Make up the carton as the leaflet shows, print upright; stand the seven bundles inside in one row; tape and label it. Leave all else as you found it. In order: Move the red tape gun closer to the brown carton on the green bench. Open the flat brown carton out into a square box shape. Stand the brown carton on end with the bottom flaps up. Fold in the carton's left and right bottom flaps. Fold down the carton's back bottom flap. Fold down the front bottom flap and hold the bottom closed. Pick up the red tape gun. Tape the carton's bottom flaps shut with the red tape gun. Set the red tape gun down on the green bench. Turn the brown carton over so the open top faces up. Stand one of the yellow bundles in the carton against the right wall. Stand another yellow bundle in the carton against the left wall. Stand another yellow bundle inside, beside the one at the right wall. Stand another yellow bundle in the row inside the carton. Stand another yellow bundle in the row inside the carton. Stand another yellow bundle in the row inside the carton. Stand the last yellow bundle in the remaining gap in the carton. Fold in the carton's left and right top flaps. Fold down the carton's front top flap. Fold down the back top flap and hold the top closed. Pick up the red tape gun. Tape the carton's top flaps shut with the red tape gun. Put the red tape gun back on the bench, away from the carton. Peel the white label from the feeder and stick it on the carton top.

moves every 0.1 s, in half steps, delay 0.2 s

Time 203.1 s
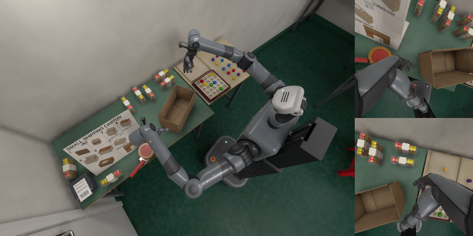C567 R514725433506563423477576560096t517487622i529606623m506607624r487540567e602701431 L474735331582549528556420479096t516512622i529394624m506393625r487460567e512714251

R548438450e551450516 L567486569522538534500
R548444453e544458511 L567490569520538535500
R530464471 L570496570517540534500e487530527
R509488491 L568502571517540532500e484536535
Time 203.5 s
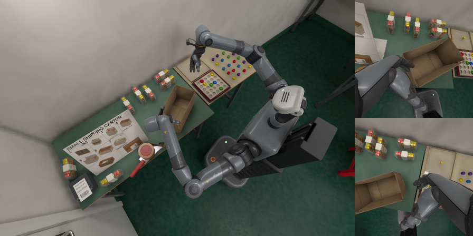C567 R525711423506564423476576561096t517487622i529606623m506607624r487540567e614693437 L488731345574566515563441451096t516512622i529394624m506393625r487460567e512716251

L566506571517540532500
L565508570515540533500
L569508568514542531500
L571510567513542529500
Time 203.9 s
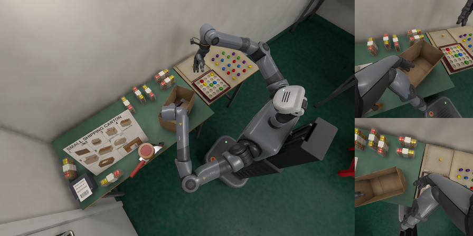C567 R528707419506563423477576561096t517487622i529606623m506607624r487540567e617690437 L502731360558582505557464426096t516512622i529394624m506393625r487460567e509722259

L571512567513542529500
L569512568511542530500
L569510568510542528500
L570508565511544526500
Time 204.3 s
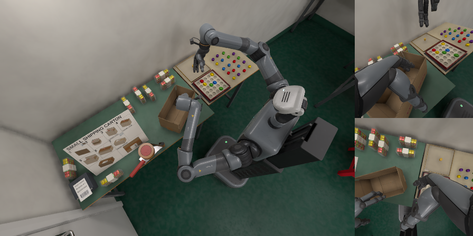C567 R529707419506563423476576560096t517487622i529606623m506607624r487540567e617690437 L515733373540592498539481410096t516512622i529394624m506393625r487460567e505725271

L572506564511544526500
L572504564510544524500
L572500564510544524500
L565498561509542522500
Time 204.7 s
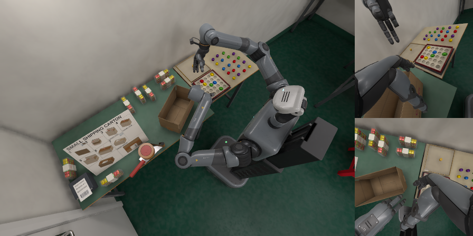C567 R528707419507563423476576560096t517487622i529606623m506607624r487540567e617690437 L530735388518598496509494401096t516512622i529394624m506393625r487460567e503727288

L540500538506526512500
L513500511
hold
hold
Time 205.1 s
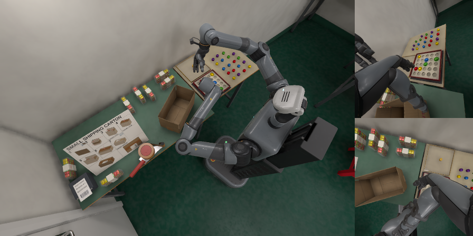C567 R529707419506563423476576560096t517487622i529606623m506607624r487540567e617690437 L544736402500600500477500403096t516512622i529394624m506393625r487460567e504725303

L499500498500500500500
hold
R502500504
hold
